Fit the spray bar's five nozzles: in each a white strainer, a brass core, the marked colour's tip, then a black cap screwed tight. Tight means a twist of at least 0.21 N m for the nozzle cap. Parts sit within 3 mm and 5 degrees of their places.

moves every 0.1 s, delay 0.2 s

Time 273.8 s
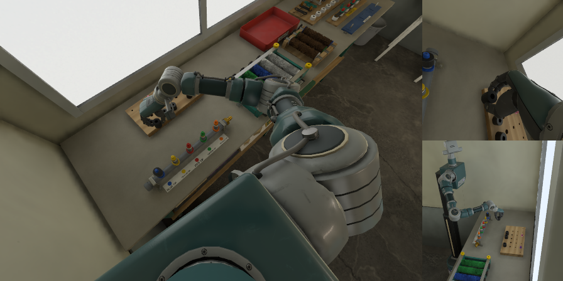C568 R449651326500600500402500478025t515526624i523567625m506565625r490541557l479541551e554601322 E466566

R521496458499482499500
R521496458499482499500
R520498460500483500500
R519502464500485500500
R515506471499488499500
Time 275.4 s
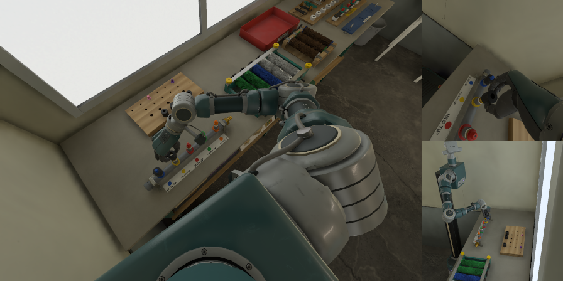C568 R464656297500600499422499438025t515526624i523567625m506565625r490543556l478542550e563602318 E466566

R500510498
R500510498
R500510499
R499509499
R500507499
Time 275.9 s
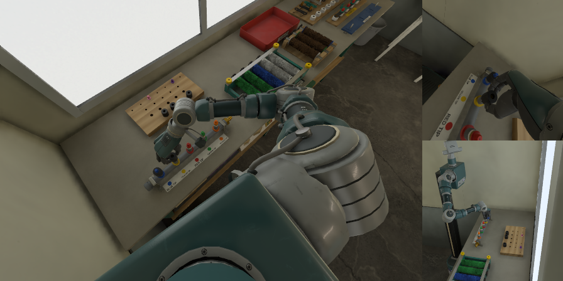C568 R464661296500600499422499438025t515526624i523567625m506565625r490543556l478542550e562604317 E466566

R500505498
R500504498
hold
R500501499500502500500
R500500499500512500500
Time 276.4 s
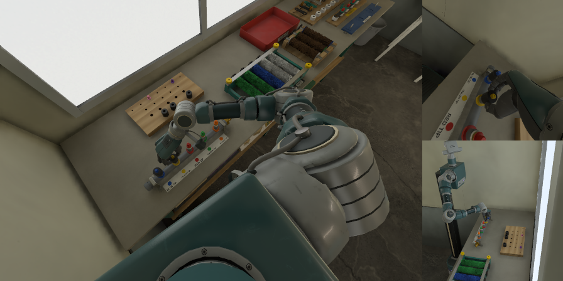C568 R464663296500600499422499438024t515526624i523567625m506565625r490543556l478542550e562604316 E466566

R500499499501523500500
R500499498501530500500
R500499498500533500500
R500499498500535501500
R500500498500535501500
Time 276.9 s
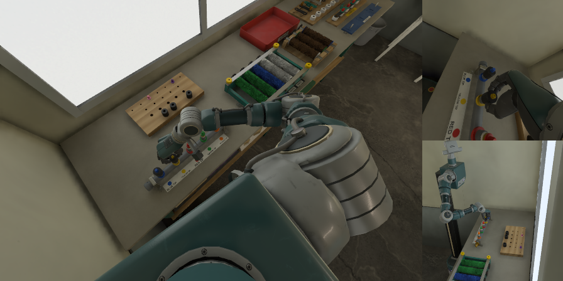C568 R464663296500600500403500474025t514527624i523567625m506565625r490543556l478542550e568607310 E466566

R500499498500536500500
R500499498501538500500
R500499498501541500500
R500499498500543500500
R500499498500545500500
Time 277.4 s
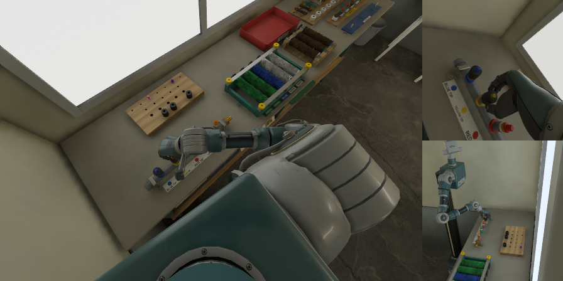C568 R464663296499600500413499549025t514527624i523567625m506565626r490543556l478542550e570621291 E466566

R500499497501545499500e469529449
R500499497501540499500
R500499497500531499500
R500499498500518499500
Rt503513497
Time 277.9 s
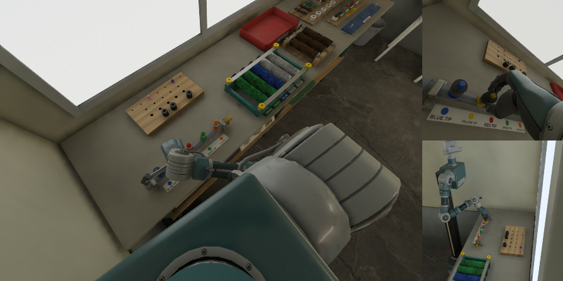C568 R464663297499600500460499592025t514527624i523567625m506565626r490543556l478542550e556634267 E466566

hold
hold
R499499497500499500500t501506499i500496499m500496499
Rt499500500i500499500m500501500
R500499498500499500500t499499500i500501500
R500499498500499500500t499498500i500502500m500502500
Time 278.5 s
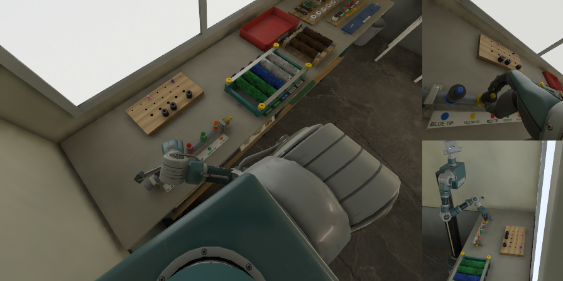C568 R464663297500600500465499594026t515526624i524568625m506566626r490543556l478542550e554635266 E466566

R499500498500499500500t500498500i500502500m500502500
R499500498500496500500t500497500i500502500m500502500
R500500499500484500500t500492500i500507500m500510499r500500503l500499503
R500499500500470500500i500506500m500510499r500499504e527485535
R500499500500457500500t501495500r500498507l501498506
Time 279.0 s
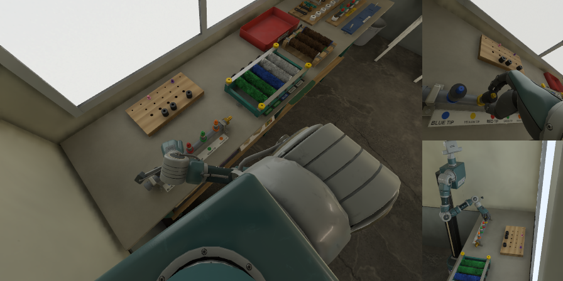C568 R464663296500600500459500591032t514523624i524571625m506570626r490543556l478542551e557633269 E466566

R499500500500448500500m500501500l500499503
R499499500500445500500r500500503
R499499500500445500500r500500502l500500502
R499499500499446500500r500500502
R499499500499448500500
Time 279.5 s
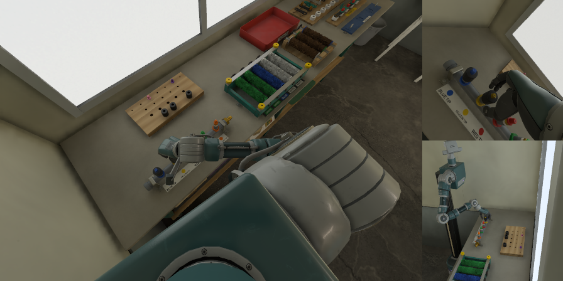C568 R464663296500600501404500529045t515517624i524576625m506577625r490541563l478540556e570616298 E466566

R499499500499450500500r500500502l500500502
R499499500499450500500
R499499500499448500500e469489523
R499499499499446500500l501500501
R499499498499445500500
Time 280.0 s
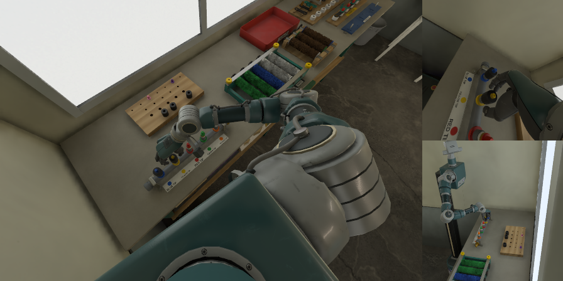C568 R464663297500600500420500440045t515517624i524576625m506577625r490541566l478540559e560603318 E466566

R498499498500444500500
R499499498500444499500
R499499498500444499500
R499500498500444499500
R500500498500445499500
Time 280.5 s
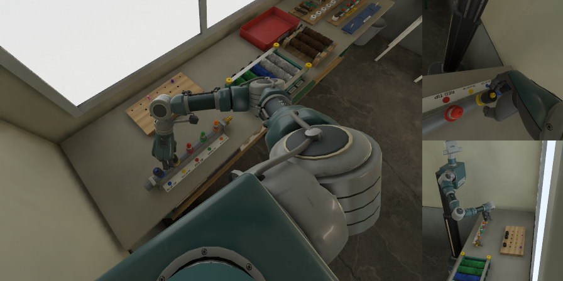C568 R464663297499600500508500400045t515517624i524576625m506577625r490541566l479540560e536601324 E466566

R500499499501451499500e460490501
R499499499501460499500e466482505
R500499499501474499500
Re490491503
R500500498500498500500
